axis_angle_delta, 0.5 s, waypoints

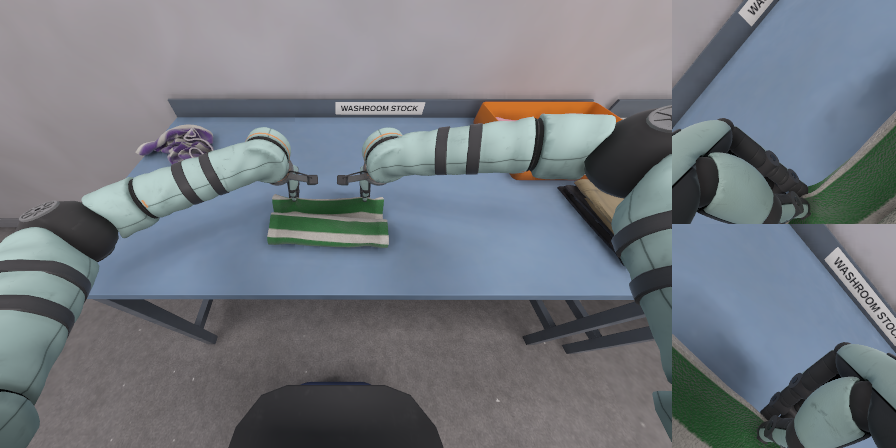R 604 -75 861, -7 0 -100, 100 1 -7, 0, tips 13 31 105, 18 42 105, 3 44 107. L 603 108 861, -7 0 -100, -100 0 7, 0, tips 12 -32 105, 18 -42 106, 3 -40 105. Base. Head 0 40. Camera 191 0 1280, 60 0 -80, 0 -100 0

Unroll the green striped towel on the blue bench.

right position: 5.2 0.0 14.1; rotation: 0.01 1.00 0.03 2.3; thumb: 0.6 3.9 -2.5; index: -0.4 -2.5 -1.6; middle: 0.1 -1.6 -1.0
left position: 5.1 0.0 14.1; rotation: -0.05 1.00 -0.01 1.9; thumb: 0.7 -4.0 -2.5; index: -0.4 2.8 -1.7; middle: 0.2 1.3 -0.9
